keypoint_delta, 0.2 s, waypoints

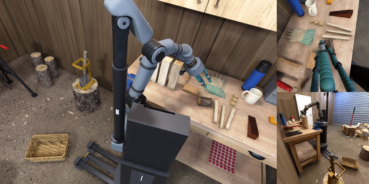R 500 698 795, 70 71 1, 36 -35 -87, 36. Base. Camera 1753, 6 72 69, 100 -9 0

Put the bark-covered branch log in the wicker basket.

R502523488489514530512486458 B500500500
